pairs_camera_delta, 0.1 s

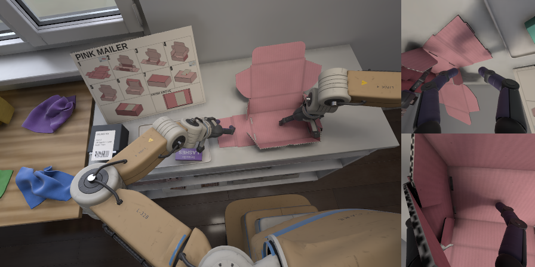R 372 -48 834, 15 19 97, -98 16 12, 109, tips 0 -63 146, 0 63 147. L 86 -33 811, 51 -13 85, -81 -39 43, 40, tips 0 28 146, 0 -28 147. Base. Camera 1559, -8 -40 -91

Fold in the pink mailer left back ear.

R: position x=+0 y=+5 z=+10 rotation rx=-0.1 ry=-0.9 rz=+0.2 grip=-15 thumb thumb_x=+0 thumb_y=+7 thumb_z=+2 index index_x=+0 index_y=-1 index_z=+1 | L: position x=-1 y=+1 z=+3 rotation rx=-2.0 ry=-1.9 rz=-8.8 grip=+1 thumb thumb_x=+0 thumb_y=+0 thumb_z=+0 index index_x=+0 index_y=+0 index_z=+0
